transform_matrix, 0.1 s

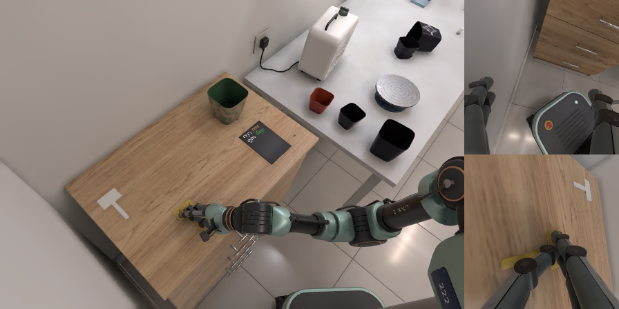R 600 -320 858, 69 -25 -68, 44 -59 67, 0, tips 0 23 140, 12 22 157, -12 22 157. L 303 194 669, 44 -52 -73, -57 -79 22, 126, tips 0 75 145, 12 -74 147, -12 -74 147. Camera 552 -9 1717, -8 -52 -85, -100 4 6
right matrix: 0.570 0.443 0.692 0.600 0.767 -0.590 -0.254 -0.320 0.295 0.675 -0.676 0.858; gripper: 0.000; thumb: 0.000 0.023 0.140; index: 0.012 0.022 0.157; middle: -0.012 0.022 0.157
left matrix: 0.694 -0.567 0.443 0.303 -0.318 -0.794 -0.518 0.194 0.646 0.219 -0.731 0.669; gripper: 0.126; thumb: 0.000 0.075 0.145; index: 0.012 -0.074 0.147; middle: -0.012 -0.074 0.147

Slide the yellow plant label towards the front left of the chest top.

right matrix: 0.575 0.453 0.681 0.598 0.763 -0.597 -0.247 -0.319 0.294 0.662 -0.689 0.851; thumb: 0.000 0.031 0.133; index: 0.012 0.015 0.157; middle: -0.012 -0.006 0.148
left matrix: 0.694 -0.567 0.443 0.303 -0.318 -0.794 -0.518 0.194 0.645 0.219 -0.732 0.668
